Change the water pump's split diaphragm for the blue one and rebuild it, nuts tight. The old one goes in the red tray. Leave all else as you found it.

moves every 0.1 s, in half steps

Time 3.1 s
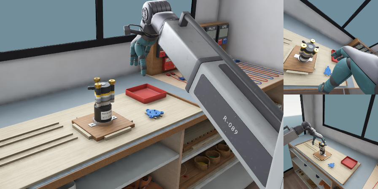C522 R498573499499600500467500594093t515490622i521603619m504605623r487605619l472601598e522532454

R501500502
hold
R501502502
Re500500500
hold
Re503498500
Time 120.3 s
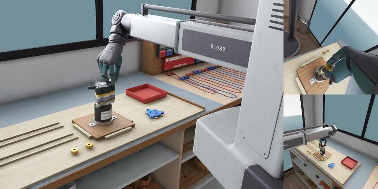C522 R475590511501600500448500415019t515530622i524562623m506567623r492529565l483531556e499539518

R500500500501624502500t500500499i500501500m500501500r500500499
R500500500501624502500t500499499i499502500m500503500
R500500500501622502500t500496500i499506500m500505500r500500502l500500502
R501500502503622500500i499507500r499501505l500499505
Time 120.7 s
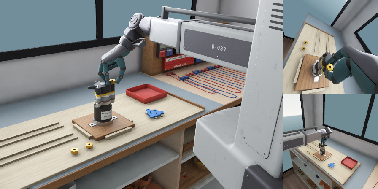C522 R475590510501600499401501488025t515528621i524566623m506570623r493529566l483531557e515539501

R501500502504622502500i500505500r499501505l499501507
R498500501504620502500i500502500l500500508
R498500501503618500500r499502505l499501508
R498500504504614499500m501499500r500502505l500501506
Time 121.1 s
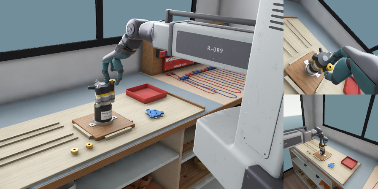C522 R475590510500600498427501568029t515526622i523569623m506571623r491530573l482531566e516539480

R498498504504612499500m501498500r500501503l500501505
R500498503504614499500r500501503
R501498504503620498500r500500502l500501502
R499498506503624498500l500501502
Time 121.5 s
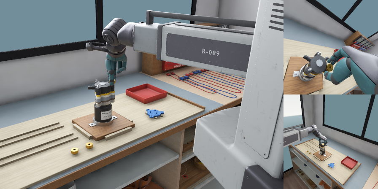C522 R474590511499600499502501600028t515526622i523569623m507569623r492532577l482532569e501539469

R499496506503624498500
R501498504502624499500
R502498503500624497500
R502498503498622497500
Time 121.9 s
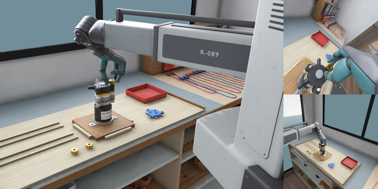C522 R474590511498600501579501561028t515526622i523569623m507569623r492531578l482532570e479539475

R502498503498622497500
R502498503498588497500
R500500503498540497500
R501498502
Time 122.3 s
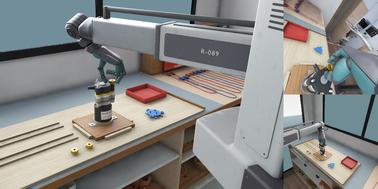C522 R474590511499600501599500515028t515526622i523569623m507569623r492531578l482532570e468539489

hold
hold
hold
Rt500502500i500496500m500497500
R503500500500498500500t500504500i500494500m500495500
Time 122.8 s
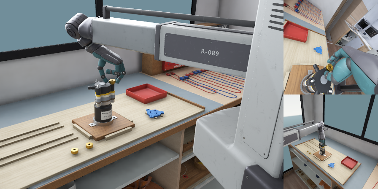C522 R474590511500600500599500515025t515527622i524567623m507568623r492531578l482532570e468539489

Ri500493499m500495500
R501500502500496500500t500504500m500495500
R500500503500494500500t500504501m499500500
R501500502500492500500t500504500i500502500
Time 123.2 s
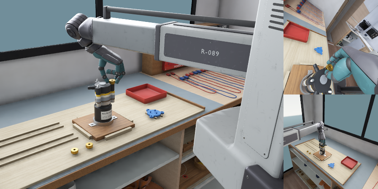C522 R474590511500600500598500519018t515531622i524563622m506566623r492531578l482532570e468539488

R501500502500490500500t500504498i500499500m499496498l501500500
R501500502500480500500t500509496i499496499m500492497r500499496l501499497
R501500502498442501500t500506497i499497499m500493498l502499496
R501500502498404501500i500498500m500495499r500499496
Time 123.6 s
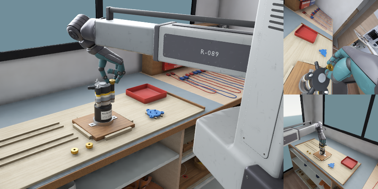C522 R474590511500600499588501547017t516532621i523562622m506564623r492531575l483531567e471539484

R501500502500384500500t500506498i500498500m500494499r500499496l502500496
R501500502500378500500t500509497i500497499m500494498r500499496l501499496
R503500500500378500500t499511497i499497499r500499496
R503500500500378500500t499512496i499496499m500494497r500499496l501499496
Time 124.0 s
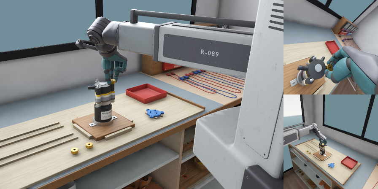C522 R474590511501600499520501598016t517531621i523562622m506563623r492529571l483530562e489539470

R503502500501380502500t499514495r500499496
R506502501500380503500r500499496l501500497
R506502501498382501500m500494498r500499496
R505502504498382501500t498512496i500495499m500493498r500500496l500501498
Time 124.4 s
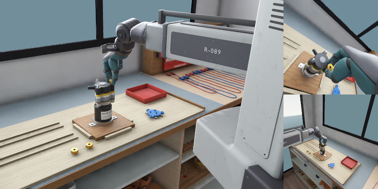C522 R474590510502600500438501579016t517532621i523562623m506564623r492528567l484530559e510539473

R505502504497386502500
R505502504497386502500
R504502505497382502500t497512496r500500497l500501500
R504502505497380502500
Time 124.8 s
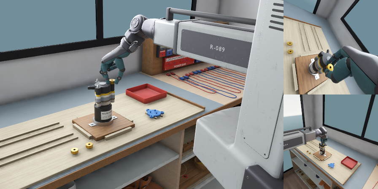C522 R475590510501600501400501506016t516532621i524562623m506564623r492529565l483531557e518539490

R505502506496380501500
R503502508496378501500
R503502508496378501500
R502500506496378498500
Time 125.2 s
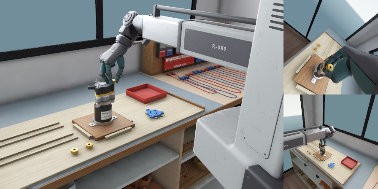C522 R475590510499600502431501427015t516532621i524562623m506564623r492529564l483531557e509539511

R500500507496378498500
R500500507496382498500
R499500506496420498500
R498500504498466497500
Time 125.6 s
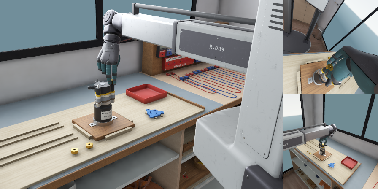C522 R475590511499600500493500400016t516532621i524562623m506564623r492529564l483531557e491539520

hold
hold
R500500503499506498500t498510497
R500500503500518500500t499504499i499498500m500497499
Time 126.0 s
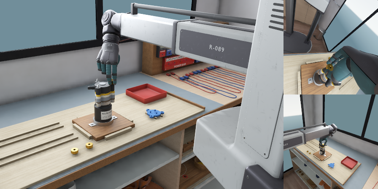C522 R475590511500600500492500400016t515532621i524562623m506564623r492529564l483531557e490539520

R501502502500556500500t500499500i500501500m500501500r500500501
R501502502500596500500i500501500r500500501
R501502502500618500500i500501500m500501500r500500499
R500500500501624502500t501499500i500501500r500500499
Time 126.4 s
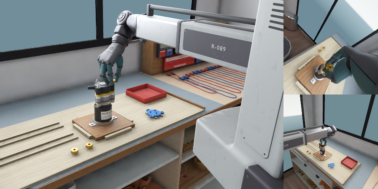C522 R475590511501600500431501428020t515530621i524564623m506566623r492529565l483531557e504539515

R500500500501624502500t501498500i500502500m500502500
R500500500501624502500t501498500i500503499m500503500
R501500502501624502500m500504500
R501500502502624503500i500501500
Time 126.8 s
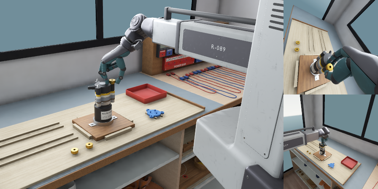C522 R475590511501600499400501510025t516528622i524567622m506569623r493529565l483531557e517539496

R500500500504622502500
R498500501503618500500
R497498502503616500500
R498498504503614500500i500501500m500499500r500500501l500500501
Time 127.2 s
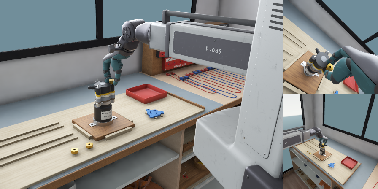C522 R475590510500600499441501581025t516528622i524566623m506570623r493529565l483531557e513539476

R500498503504616499500i500501500r500500505l500500506
R499498506504620499500t499499500i500502500r499499505l499501505
R499496506504624499500r499502508l500500506
R499496506502626499500r499501505l500499506
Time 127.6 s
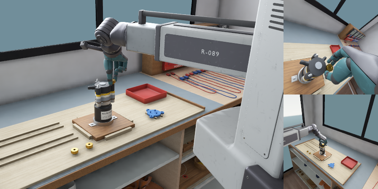C522 R474590511499600500523501597026t515527622i524568623m506569623r492529572l482532563e495539469

R501498504502626499500l501500506
R501498504502624499500r500501503l500501505
R502500503500624497500t500499500r500501503
R502500503499622498500
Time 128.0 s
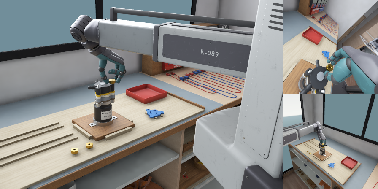C522 R474591511499600501590501543027t515527621i524568623m506569623r492530577l482532568e474539480

R501498504498588497500r500501502l500501502
R501498504498540497500
R501498502l500500502
hold
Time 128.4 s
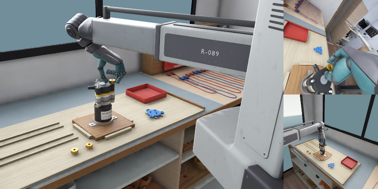C522 R474590511500600500599500515027t515526621i524568623m506569623r492531578l482532570e468539489

Ri499499500m500499500
Rt500503501i499496500m500495500
Rt500504501i500495500m500495500
R502500503500498500500t500504500i500495500m500495500
R501500502t500505500i500496500m500500499
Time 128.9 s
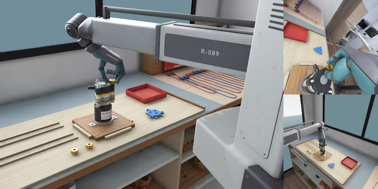C522 R475590511500600500599500516020t515529622i524564623m506566624r492531579l482532571e468539489

R501500502500496500500t500504499i500498500m500497499r500500499l501500500
R501500502500494500500t501508497i499497499m500494498r500499496l501500497
R501500502500490500500t501509497i499496499m500492498l502499496
R501500502500484500500t501510497i499495499m499492498r500499496
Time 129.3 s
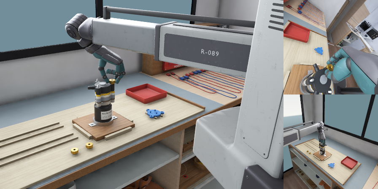C522 R474590511500600500598500520017t515531622i523562623m507565623r492531576l482532568e468539488

R501500502498454501500r500499496l502499496
R501500502498414501500r500499496l501499496
R500500500500386500500r500499496l501499496
R502500499500380500500t499512496i500496499m500493497r500499496l501499496
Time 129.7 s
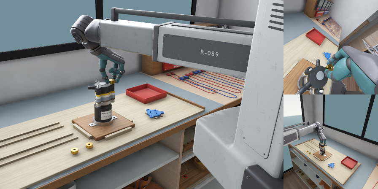C522 R474590511500600499573500568015t517532622i523561622m505564623r492530572l483530563e477539477

R503500500500380500500t498513495i500495499r500499496l501500497
R503500500500378500500t498514495m500492497r500499496l501500497
R504500499500378500500i499495499r500499496
R506502501498378501500r500499496l500501498
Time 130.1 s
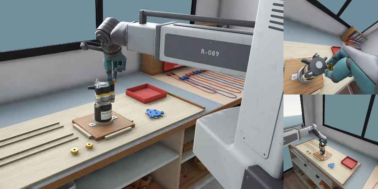C522 R474590510501600499494501600015t517532622i524560622m506563623r492528568l484530559e499539469

R506502501500380503500t497514495r500500496
R507502503500382503500
R507502503498384501500
R506502505498384501500
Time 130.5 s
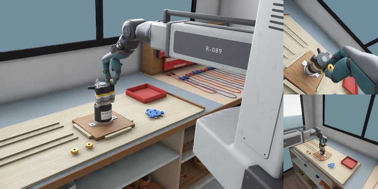C522 R474590510502600500421501561015t517532622i524560622m506564623r492528565l483531557e515539479

R506502505497382502500t496513495r499501498l501500500
R506502505497380502500
R505502506497380502500
R503502508496378501500
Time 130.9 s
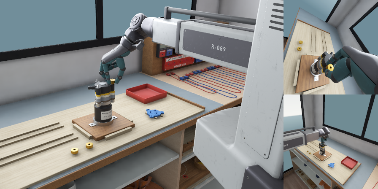C522 R475590510500600501402501480015t516532621i524560622m506564623r492529565l483531557e516539499

R503502508497380500500
R501500509497380500500
R501500509496378498500
R499500508496378498500
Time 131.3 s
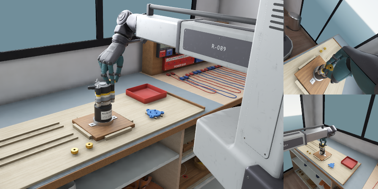C522 R475590510499600501453501412015t516532621i524560622m506564623r492529565l483531557e501539517

R497500507496406498500
R499500506498452497500
R499500506499486498500t496513496m501492497r500500498
R498500504
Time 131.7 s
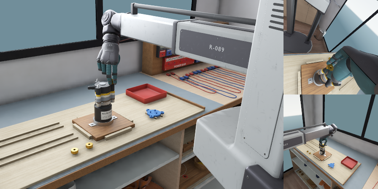C522 R475590511500600500494500400015t516532621i524560622m506564623r492529565l483531557e490539520

hold
R500500503500502500500t498506498i499497500m499495499r500500499l500500501
R500500503500508500500t501500500i500501500m499500500r500500501l500500501
R500500503500536500500m499500500l500500501
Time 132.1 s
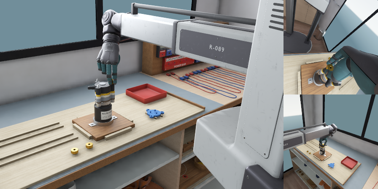C522 R475590511500600500492500400016t515532622i524561623m506565624r492529565l483531557e490539520

R498502501500578500500t500499499i500501500m500501499l501500500
R501502502500610500500i500501500r500500499
R503500500501620502500t500499499m500501499
R500500500501622502500t500496500i499504500m500504500r499500500l500500501
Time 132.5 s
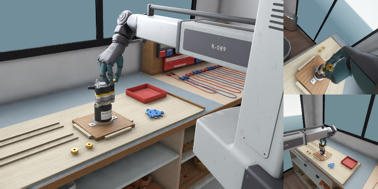C522 R475590511501600500430501429020t515530621i524563623m506567623r492529565l483531557e506539514

R500500500501622502500t500495500i499507499r499500504l500500506
R501500502501624502500m500502500r499502509l500499507
R501500502504624502500t500499501i500503500l500501509
R500500500504622502500m500499500r500502506l500501505
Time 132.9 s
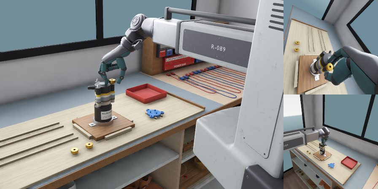C522 R475590511501600499401501511029t515525621i523569622m506570623r492530573l483530563e518539493

R500498500503618500500r500501503l500501503
R498498501504616499500r500501503l500501502
R497498502504614499500l500501502
R498498504504614499500l499501504
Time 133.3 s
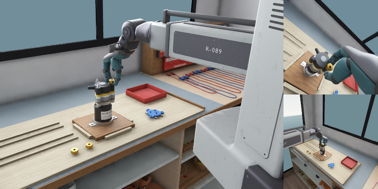C522 R475590510500600499442501581028t515526622i523569623m506569623r492531577l483531567e512539474

R499498506504618499500
R499498506503620498500l500501503
R501498504503622498500
R501498504502624499500
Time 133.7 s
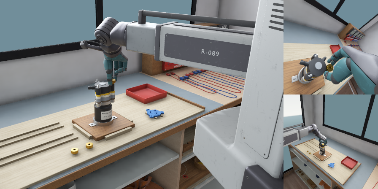C522 R474590511499600499524501597028t515526622i523569623m506569623r492532578l482532570e492539469

R501498504500624497500
R501498504499622496500
R502498503498622497500
R502498503498610497500
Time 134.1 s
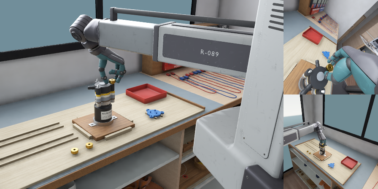C522 R474590511498600501590501543027t514527622i523569623m506569623r492532578l482532570e472539482

R502498503498564497500
R501498502498522497500
hold
hold
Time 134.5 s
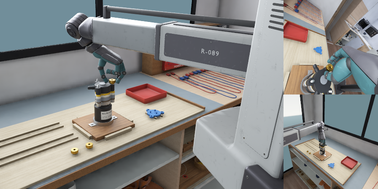C522 R474590511500600500599500515027t515526622i523569623m506569623r492532578l482532570e468539489

Rt500503500i500495500m500498500
R501500502500498500500t500505500i500493500m500495500
R501500502500496500500t500505500i500493499m500495500
R501500502500496500500t500505500m500495500
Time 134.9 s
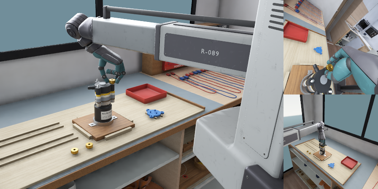C522 R475590511500600500599500516020t515530622i524563623m506566623r492532578l482532570e468539489

R501500502500496500500t500504499m500498499
R501500502500494500500t501509496i499496499m500496497r500499496l501499497
R501500502500488500500t501515494i499493499m500493497l501499496
R501500502500478500500t501514495r500499496l502499496
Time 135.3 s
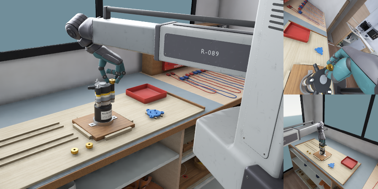C522 R474590511500600500598500521017t516532621i523562623m506566622r492531576l482532568e468539488

R501498502498442501500m500492498r500499496l502500496
R501498502498404501500t500508497i499496499m500495498r500499496l502500496
R502498499500382500500t500509497r500499496l501499496
R502500499500380500500t500511496i499496499m500495498r500499496l500499496
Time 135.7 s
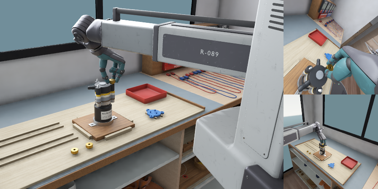C522 R474590511500600499569501573016t516532622i523560622m506564622r492530572l484531563e479539475

R503500500500378500500t499513496i500495499m499494498r500499496l500499496
R504500499500378500500t499513495r500499496
R504500499500378500500r500499496l501500498
R506502501498380501500i499495499m500495498r500500496
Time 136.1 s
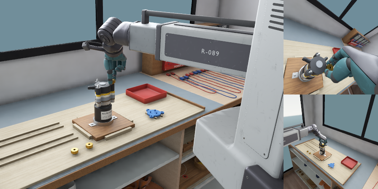C522 R474590510501600499488501599015t517532621i524560622m506564622r492529568l483530558e500539469

R506502501500380503500t498513496r500500496l500501499
R507502503500382503500
R507502503500384503500
R506502505497384502500
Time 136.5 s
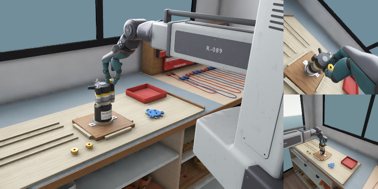C522 R474590510501600500417501556015t517533621i524561623m506564622r492529565l483531557e516539480

R505502506497382502500t497512496m500494498r500500498
R505502506497380502500
R505502506498378501500
R503500508497378500500
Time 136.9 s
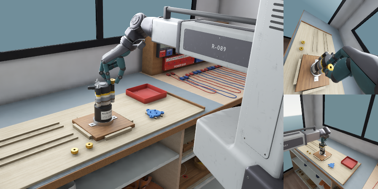C522 R475590510500600501404501474015t517533621i524561623m506565622r492529564l483531557e516539501

R503500508497378500500
R500500507494380499500
R500500507496380498500
R500500507496382498500
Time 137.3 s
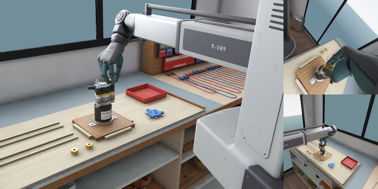C522 R475590510500600501458501409015t516533621i524561623m506565622r492529564l483531557e499539518

R499500506497418500500
R498500504497464500500t497512496
hold
hold
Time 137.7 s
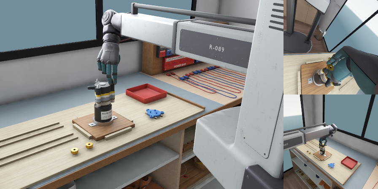C522 R476590511499600500494500400015t516533621i524561623m506565622r492529564l483531557e490539520

R498500501499506498500t497510496m500494498
R498500501500518500500t499504498i500498499m500498499r500500499
R498500501500556500500t501500500i500501500m500501500r500500501l501500500
R498500501500596500500t501500500r499500500l500500499
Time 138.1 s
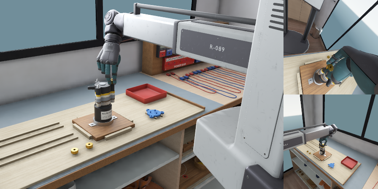C522 R475590511500600500476500403017t516531621i524561623m506566623r492529564l483531557e494539520

R500502500500618500500t500499500i500501500m500501500r500500499l499500500
R502500499501624502500i500501500r500500499l500500501
R500500500501624502500t500499500i499502500m500502500l500500501
R500500500501622502500t500497500i499504500m500503500
